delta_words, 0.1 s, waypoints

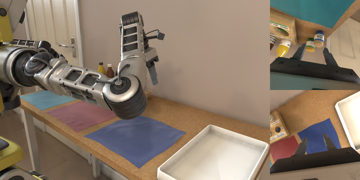R 49 223 756, 28 94 21, 59 0 -81, 54. L -414 330 1289, 36 76 53, -83 0 56, 60. Base. Camera 426, 0 33 94, 100 0 0

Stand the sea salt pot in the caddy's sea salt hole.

R down 1 tipaway 0 L left 10 down 7 away 9 ccw 1 B500500500
